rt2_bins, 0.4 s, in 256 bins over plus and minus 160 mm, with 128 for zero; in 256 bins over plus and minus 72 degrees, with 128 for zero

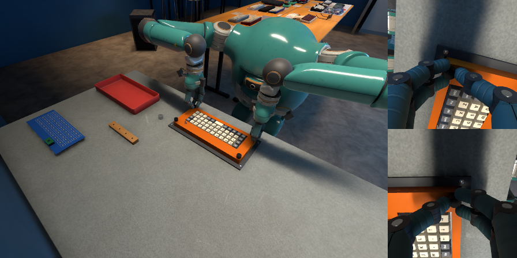R 409 -137 45, 0 0 -100, -100 -5 0, 5, tips 0 -11 145, 12 11 146, -12 11 146. L 406 137 44, 0 0 -100, 97 22 0, 5, tips 0 11 145, 12 -11 146, -12 -11 146. Base. Camera 887 257 501, -56 -46 -69, -64 76 1

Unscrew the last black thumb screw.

0 127 130 129 128 129 219 255 128 128 128 128 128 128 128 128 128 126 129 128 128 128 218 255 128 128 128 128 128 128 128 128 128 128 128 128
